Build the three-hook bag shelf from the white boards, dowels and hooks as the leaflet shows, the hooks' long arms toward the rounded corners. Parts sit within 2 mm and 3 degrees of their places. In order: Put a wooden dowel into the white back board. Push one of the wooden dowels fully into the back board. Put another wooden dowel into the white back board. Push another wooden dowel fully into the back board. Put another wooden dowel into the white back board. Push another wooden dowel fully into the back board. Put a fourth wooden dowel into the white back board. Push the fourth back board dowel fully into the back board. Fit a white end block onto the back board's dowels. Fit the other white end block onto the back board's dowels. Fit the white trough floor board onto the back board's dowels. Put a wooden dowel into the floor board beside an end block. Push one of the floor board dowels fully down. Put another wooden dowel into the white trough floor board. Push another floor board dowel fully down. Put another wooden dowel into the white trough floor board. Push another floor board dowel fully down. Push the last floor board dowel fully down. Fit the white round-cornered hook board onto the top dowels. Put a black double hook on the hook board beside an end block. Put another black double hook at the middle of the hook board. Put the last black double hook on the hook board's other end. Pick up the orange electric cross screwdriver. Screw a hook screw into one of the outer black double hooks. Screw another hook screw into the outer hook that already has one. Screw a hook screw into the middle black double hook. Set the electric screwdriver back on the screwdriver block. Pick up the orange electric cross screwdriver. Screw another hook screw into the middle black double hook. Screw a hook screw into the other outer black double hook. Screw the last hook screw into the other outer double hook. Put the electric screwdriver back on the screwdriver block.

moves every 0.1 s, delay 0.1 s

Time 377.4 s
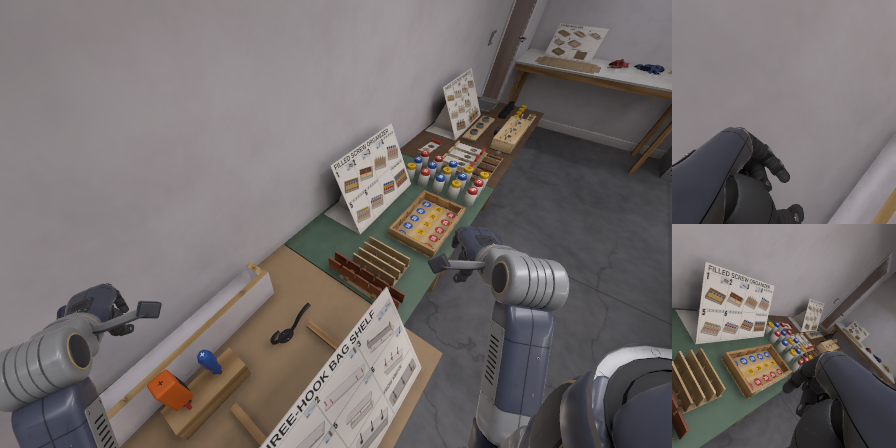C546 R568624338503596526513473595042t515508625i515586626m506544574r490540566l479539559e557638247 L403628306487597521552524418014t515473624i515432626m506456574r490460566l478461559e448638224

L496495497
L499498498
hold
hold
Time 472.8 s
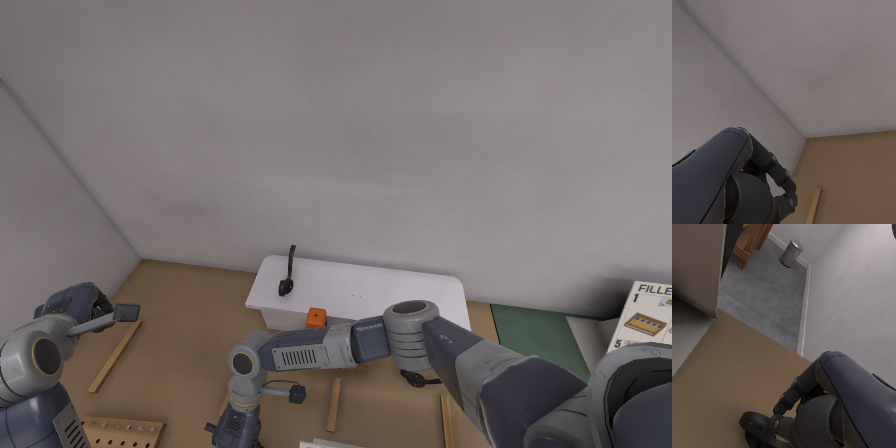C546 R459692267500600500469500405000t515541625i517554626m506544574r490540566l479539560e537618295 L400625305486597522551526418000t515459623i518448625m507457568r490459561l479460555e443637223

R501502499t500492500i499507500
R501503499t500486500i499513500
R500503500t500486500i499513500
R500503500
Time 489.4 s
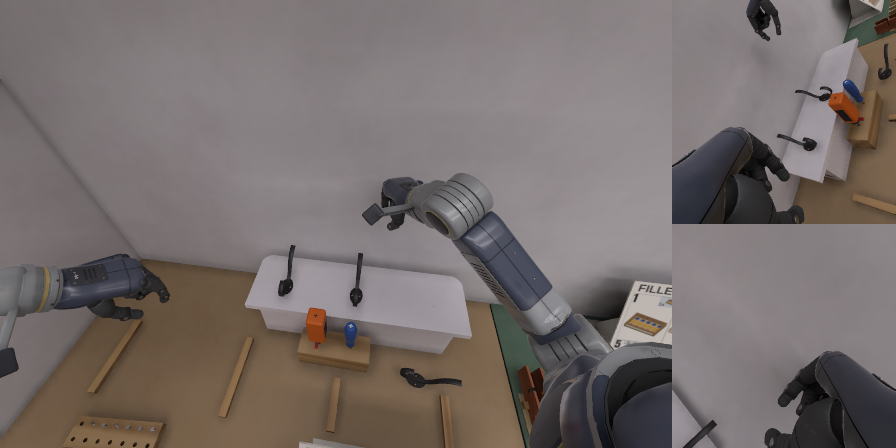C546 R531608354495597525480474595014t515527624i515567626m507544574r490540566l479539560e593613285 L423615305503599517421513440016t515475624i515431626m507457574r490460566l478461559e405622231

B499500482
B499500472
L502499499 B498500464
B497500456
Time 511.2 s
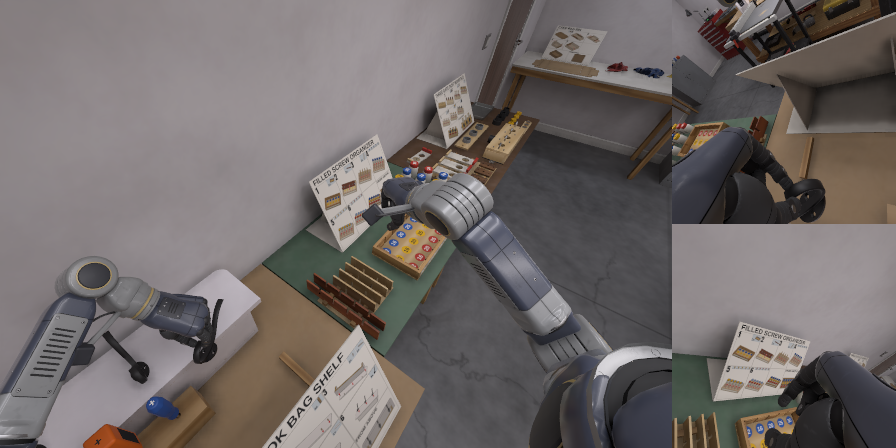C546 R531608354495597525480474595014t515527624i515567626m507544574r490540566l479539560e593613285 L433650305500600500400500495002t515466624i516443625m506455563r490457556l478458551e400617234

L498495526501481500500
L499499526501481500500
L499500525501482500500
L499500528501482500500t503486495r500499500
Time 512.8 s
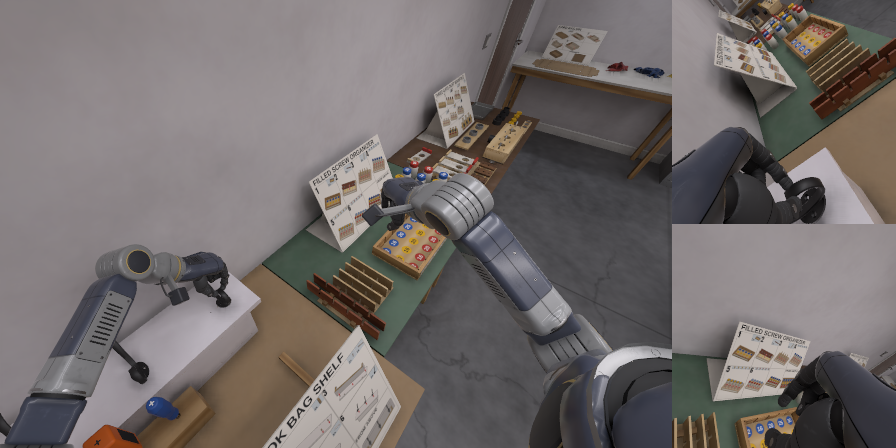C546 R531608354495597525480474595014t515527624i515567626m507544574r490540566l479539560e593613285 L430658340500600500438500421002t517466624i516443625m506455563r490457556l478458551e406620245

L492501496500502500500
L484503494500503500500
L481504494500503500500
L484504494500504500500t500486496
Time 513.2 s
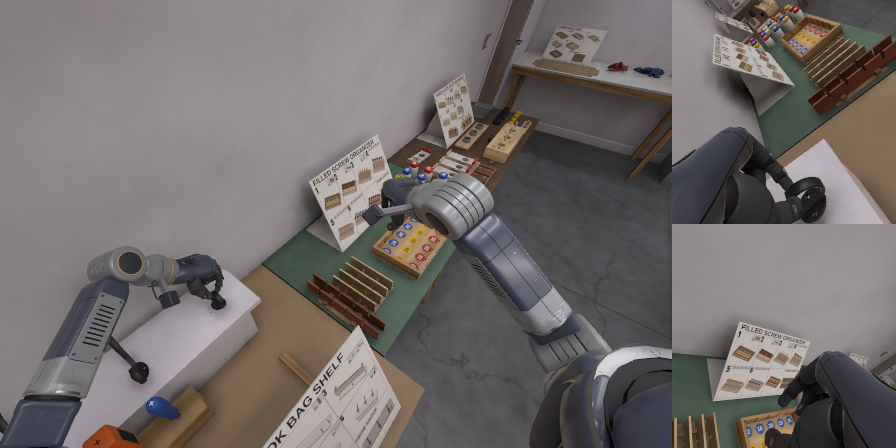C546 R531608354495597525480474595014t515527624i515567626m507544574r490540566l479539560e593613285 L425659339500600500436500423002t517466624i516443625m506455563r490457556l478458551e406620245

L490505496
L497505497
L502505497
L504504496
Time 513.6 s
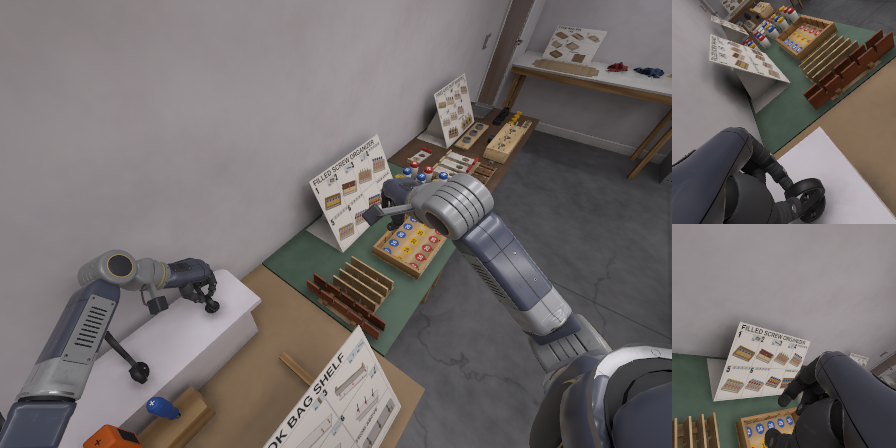C546 R531608354495597525480474595014t515527624i515567626m507544574r490540566l479539560e594613285 L422662337500600500434500425002t516466624i516443625m506455563r490457556l478458551e406620244

L505503495
L505503495
L505503495
L505503495
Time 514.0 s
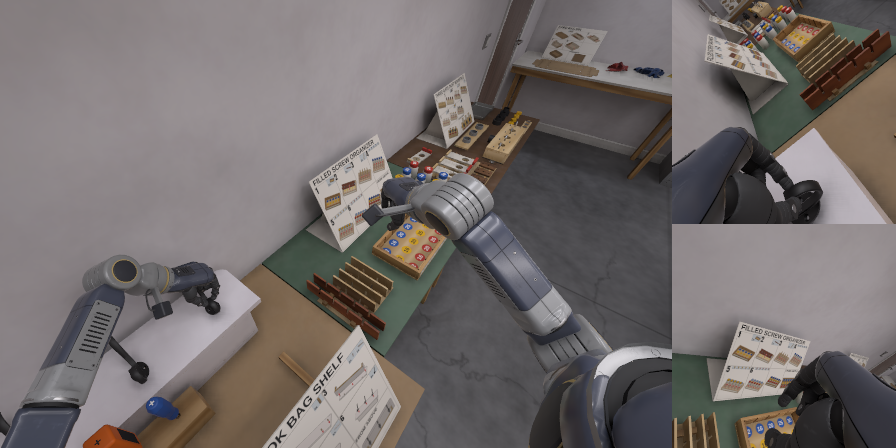C546 R531608354495597525480474595014t515527624i515567626m507544574r490540566l479539560e593613285 L424663336500600500434500425002t516466624i516443625m506455563r490457556l478458551e407621242

L505503495
L505504496
L503502497
L501500498
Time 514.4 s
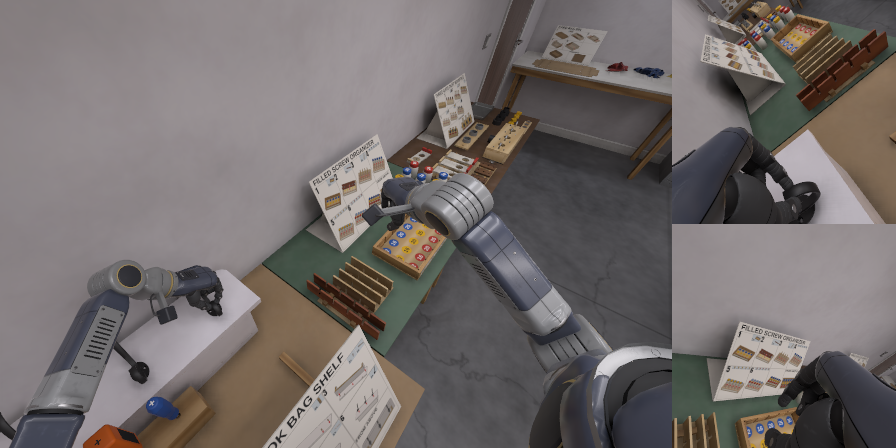C546 R531608354495597525480474595014t515527624i515567626m507544574r490540566l479539560e593613285 L426665335500600500434500425002t516466624i516443625m506455563r490457556l478458551e408622241

hold
hold
L501497499
L501495498500499500500e496498500
L501496498500496500500
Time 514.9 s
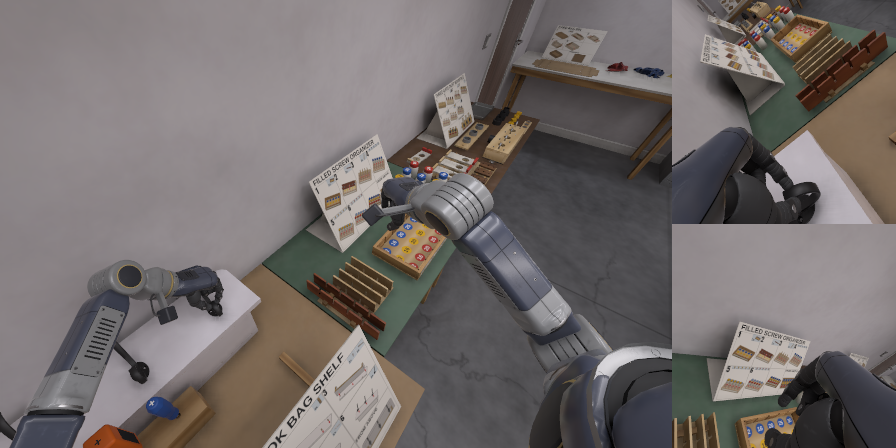C546 R531608354495597525480474595014t515527624i515567626m507544574r490540566l479539560e593613285 L426664335500600500434500425002t515466624i516443625m506455563r490457556l478458551e408623241

L500499498500493500500
L501502498
L501503499
hold
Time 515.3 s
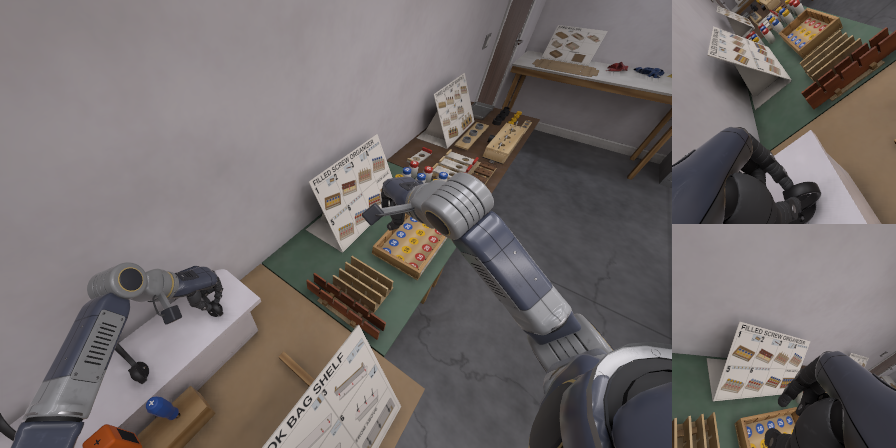C546 R531608354495597525480474595014t515527624i515567626m507544574r490540566l479539560e593613285 L426664334500600500439500421002t515466624i516443625m506455563r490457556l478458551e408623239

L500501499
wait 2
Lt502489497i502510497
Lt501496499i501503499
Lt500501500i500499500
Lt500502500i500498500
Lt500504500i499497500
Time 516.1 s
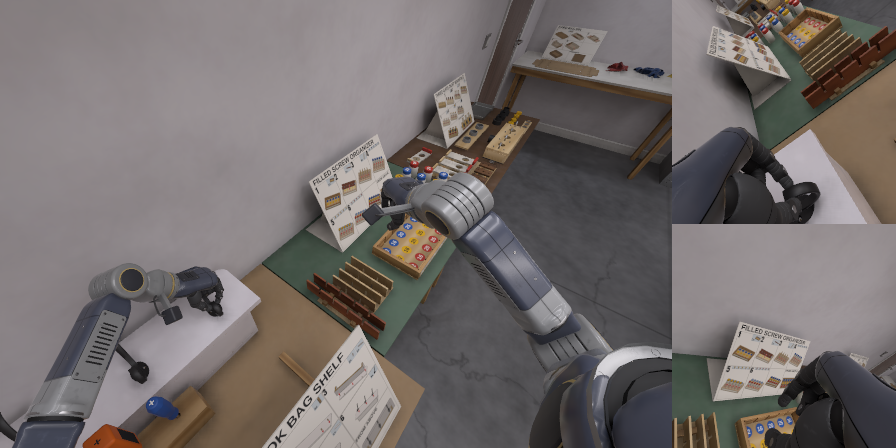C546 R531608354495597525480474595014t515527624i515567626m507544574r490540566l479539560e593613285 L426665334500600500439500421004t515467624i516442626m506455563r490457556l478458551e409623239

Lt500504500i499496500
Lt500505500i499493500m500501505r500502503l500502504
Lm500501504r500501503l500501503
Lm500501508r500502506l501502506
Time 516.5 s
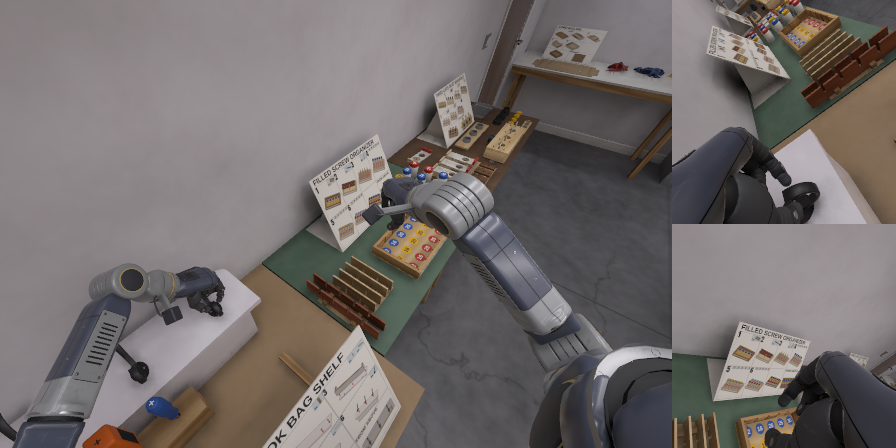C546 R531608354495597525480474595014t515527624i515567626m507544574r490540566l479539560e593613285 L426665334500600500439500421011t515472624i515436625m506456565r490458558l478459553e409623239

Lm500500504r500501504l500500503
Lm500499504l500500503
Lm500500502r500500502l500500502
Lm500500502r500500502
Lm500500502r500500502
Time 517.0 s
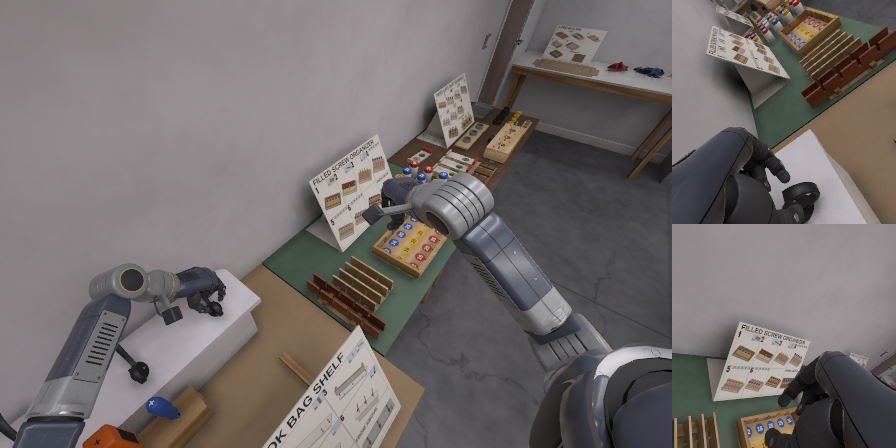C546 R531608354495597525480474595014t515527624i515567626m507544574r490540566l479539560e593613285 L426665334500600500439500421013t515473624i515433626m506456572r490459563l478460558e409623239

Lm500500502r500500502l501500501
Lm500500502
Rt500496501i500505501m499500505r500500501 Lr500500502
Rt500484503i500518502m499502520r500499514l500499504 Ll500501501
Rt500471501i503528500m497522542r498511539l500500525
Rt500467498i506531497m497555545r495544553l497523546
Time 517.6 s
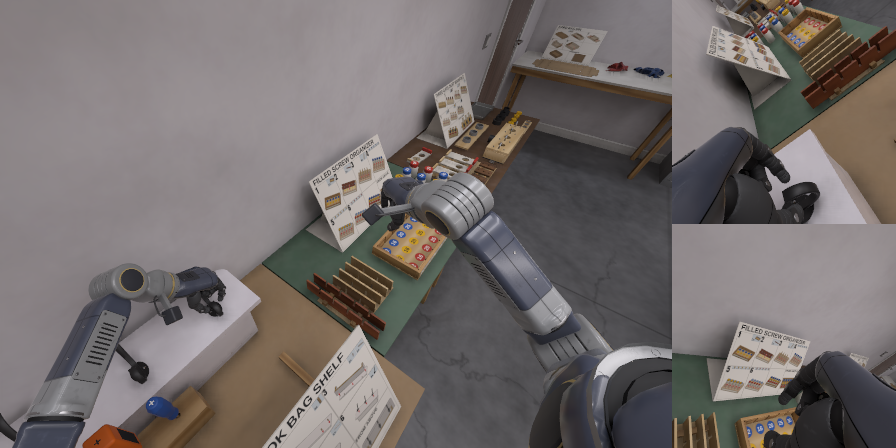C546 R531608354495597525480474595022t515522626i515574627m506543580r490539569l479539561e593613285 L426665334500600500439500421013t515473624i515433626m506457574r490459566l479460559e409623239

Rt501476496i506522496m499554530r496567540l492558540
Rm501538509r499551517l492564517
Rm501518500r502528500l495542497
Rr502510498l500515494
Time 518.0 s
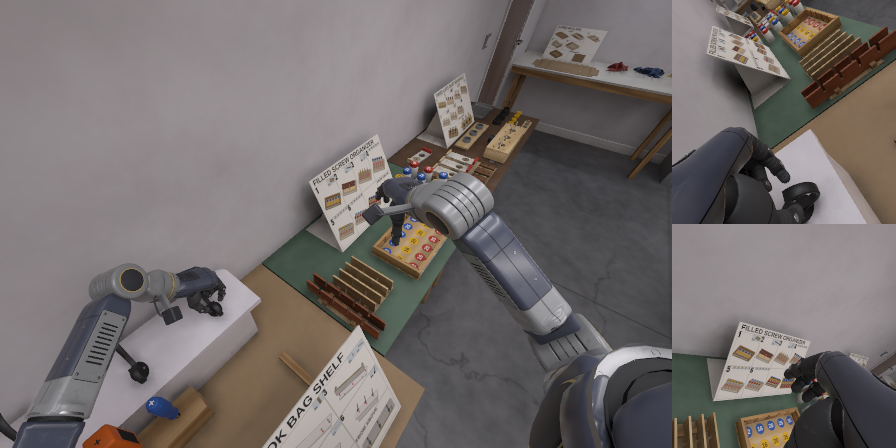C546 R531608354495597525480474595096t515489624i521605624m504597626r486597623l472588609e593613285 L426665334500600500439500421013t515473624i515433626m506457574r490459566l478461560e409623239

Rl501505497
hold
hold
hold
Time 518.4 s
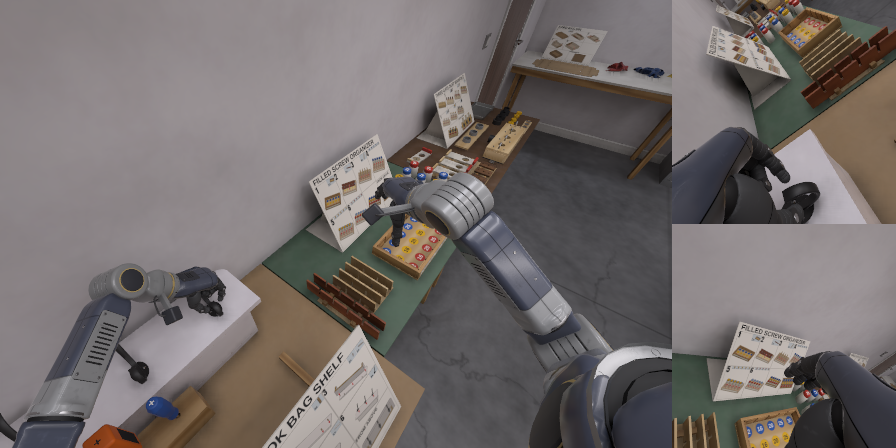C546 R531608354495597525480474595096t515488623i521606624m504606625r488607622l472604602e593613285 L426665334500600500439500421013t515473624i515433626m506457574r490459566l478461560e409623239

L500487499
L500474499501498500500
L500466499502493500500
L500464498503487500500
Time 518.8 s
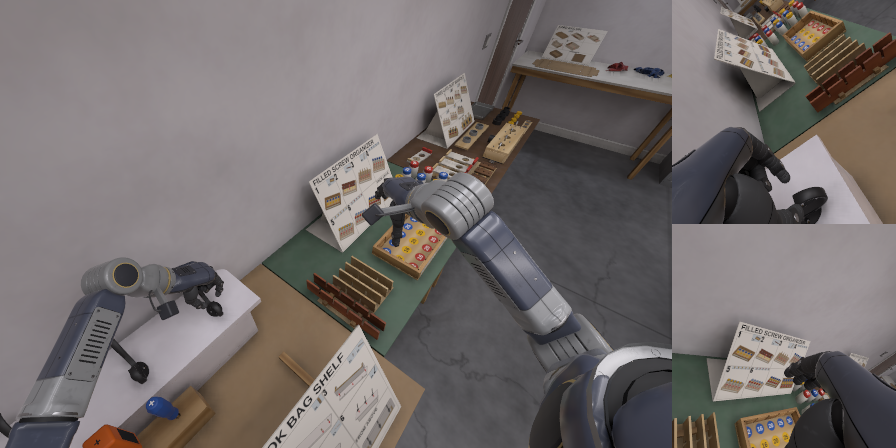C546 R531608354495597525480474595096t516488623i521606624m504606625r488607622l472604602e593613285 L426658334500600501441501419013t515473624i515433626m506457574r490459566l478461560e408623239

L500462498504484500500e498499495
L500462498504482500500
L500463497504482500500
L499466496504482499500
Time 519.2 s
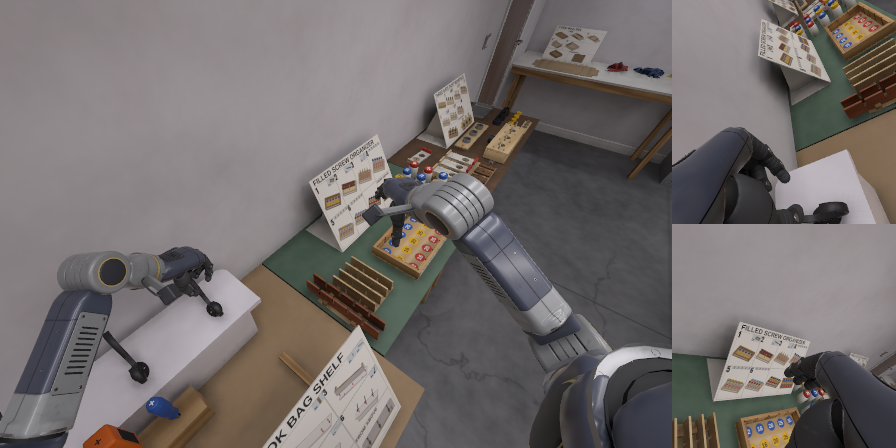C546 R531608354495597525480474595096t516488623i521606624m504606625r488607622l472604602e593613285 L426642334499600507463506407013t515473624i515433626m506457574r490459566l478461560e407623237

L497470495504482499500
L495474493504482500500
L490477487504481500500
L485481480504481500500
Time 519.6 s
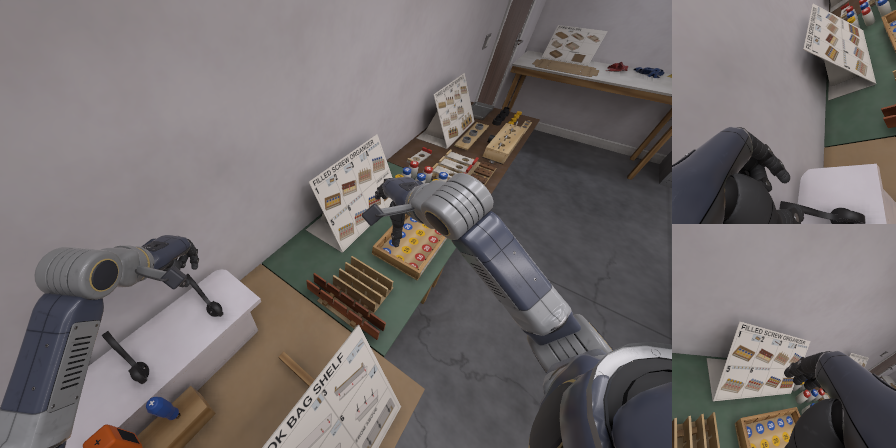C546 R531608354495597525480474595096t516488623i521606624m504606625r488607622l472604602e593613285 L424629332497599512490512401013t515473624i515433626m506457574r490459566l478461560e409624237

L480489475504482500500e511510482
L477496472504482500500e517513477
L476499470504482500500e524515477
L476500470504482500500e529515479
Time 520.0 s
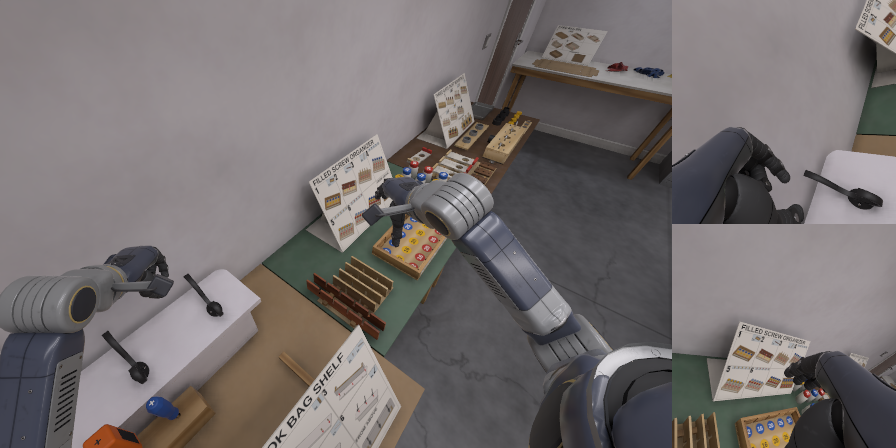C546 R531608354495597525480474595096t516488623i521606624m504606625r488607622l472604602e593613285 L415625322493598518518519403013t515473624i515433626m506457574r490459566l478461560e414629229

L476501471503482500500
L476500471503482500500
L478500473503484501500
L481500478503487501500
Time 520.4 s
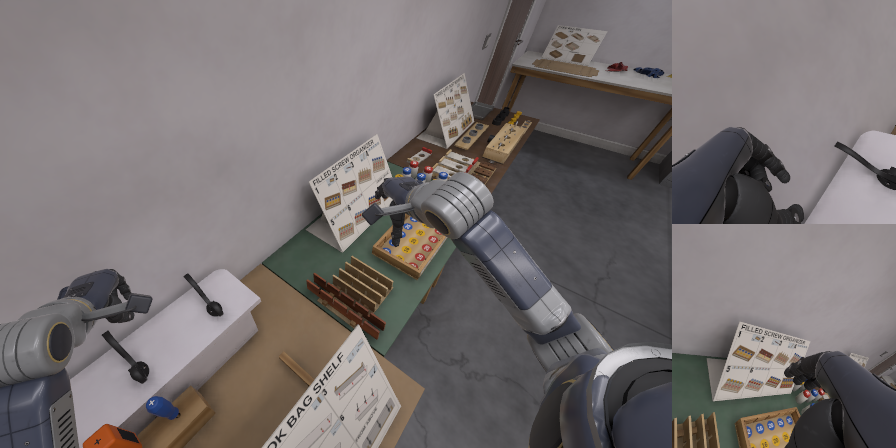C546 R531608354495597525480474595096t516488623i521606624m504606625r488607622l472604602e593613285 L404625309488597521543524413013t515473624i515433626m506457574r490459566l478461560e429635221

L489500487501492500500
L496500495500497500500
hold
hold
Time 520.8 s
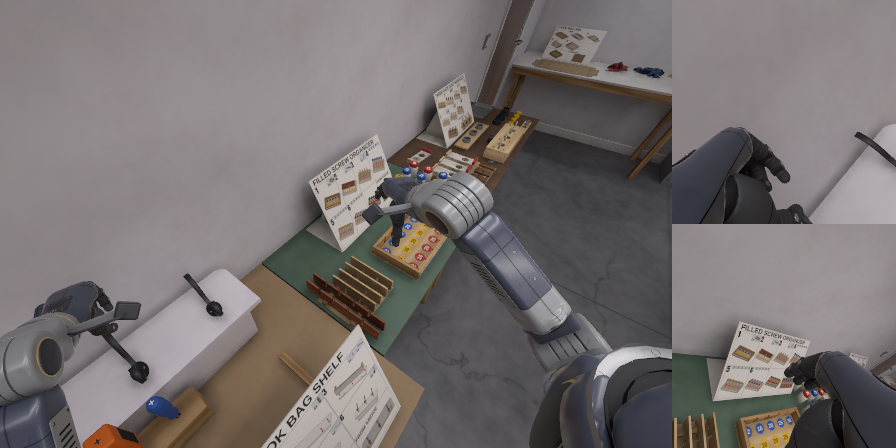C546 R531608354495597525480474595096t516488623i521606624m504606625r488607622l472604602e593613286 L399625305486597522552526418013t515473624i515433626m506457574r490459566l478461560e437637220

hold
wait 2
B500500502
B499500510
B497499522
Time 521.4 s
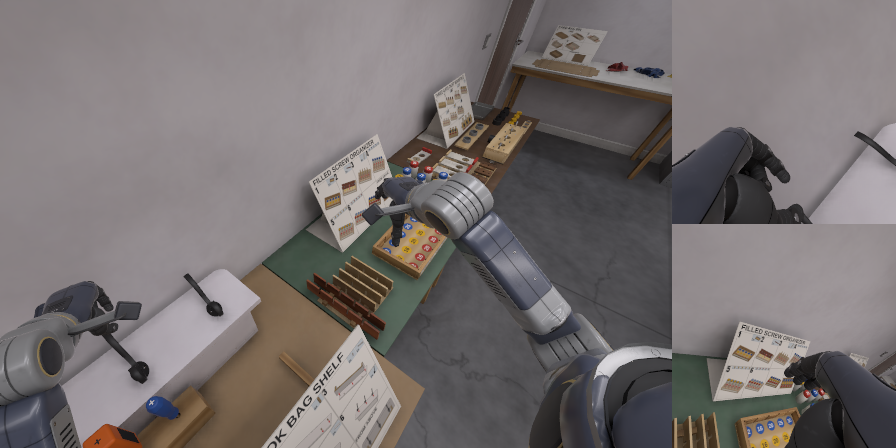C546 R531608354495597525480474595096t516488623i521606624m504606625r488607622l472604602e593613285 L400625305486597522551526418013t515473624i515433626m506457574r490459566l478461560e437637220

B496498535
B495498546
B494498556
L500500498 B493497564
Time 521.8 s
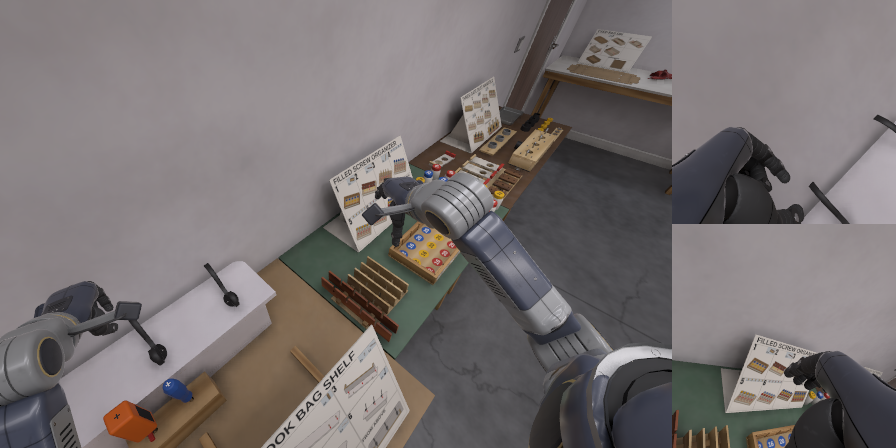C546 R531608354495597525480474595096t516488623i521606624m504606625r488607622l472604602e593613285 L400625305486597522551526418013t515473624i515433626m506457574r490459566l478461560e437637219

B493496570
B492496574
B492496575
B492497575
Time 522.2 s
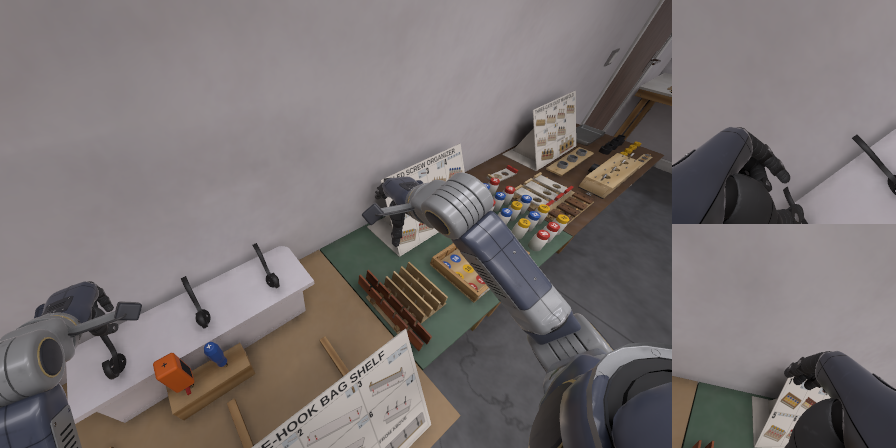C546 R531608354495597525480474595096t516488623i521606624m504606625r488607622l472604602e593613285 L400625305486597522551526418013t515473624i515433626m506457574r490459566l478461560e438637220

B492497573
B492497569
B493497562
B494497554
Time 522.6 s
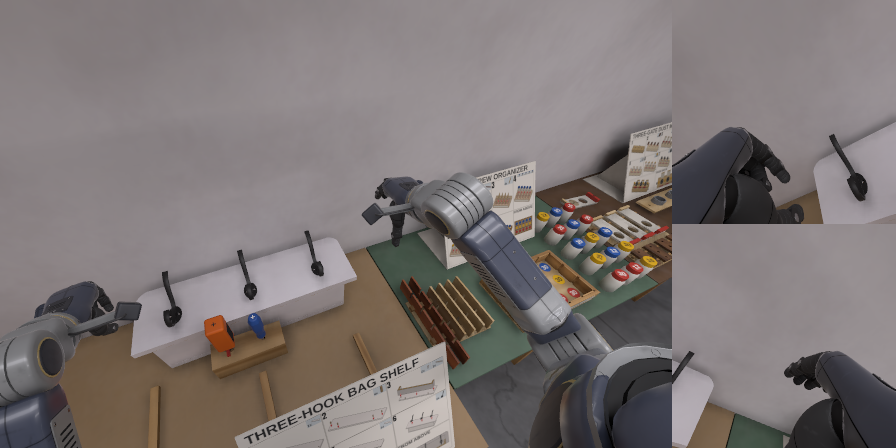C546 R531608354495597525480474595096t516488623i521606624m504606625r488607622l472604602e594613285 L400625305486597522551526418013t515473624i515433626m506457574r490459566l478461560e438637220

B495498544
B497499533
B498499520
B499499508
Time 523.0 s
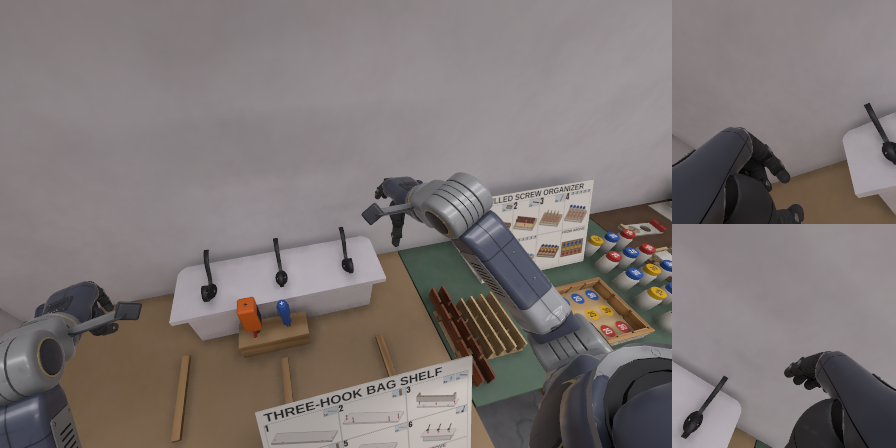C546 R531608354495597525480474595096t516488623i521606624m504606625r488607622l472604602e593613286 L400625305486597522551526418013t515473624i515433626m506457574r490459566l478461560e437637220

hold
hold
hold
hold
